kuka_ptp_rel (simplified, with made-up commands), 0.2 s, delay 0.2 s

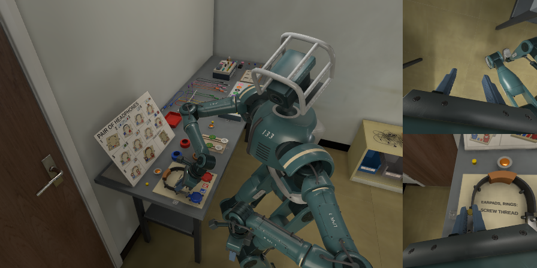R joints 79 17 -99 111 -138 97 114, 454 -41 47, 57 -18 -80, -30 -95 0, 13. L joints 75 82 -85 136 81 -84 19, 303 298 66, 1 0 -100, -59 -81 0, 57. Torso joints 345. Base. Camera 518 716 950, -17 -76 -62, -97 22 0

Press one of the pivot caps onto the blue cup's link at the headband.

R: PTP_REL {A1 -0.33, A2 -0.06, A3 -0.25, A4 -0.30, A5 -0.36, A6 -0.29, A7 0.05}
R: GRIP(0.0)
L: PTP_REL {A1 0.00, A2 -0.07, A3 0.00, A4 -0.10, A5 0.03, A6 -0.02, A7 -0.03}
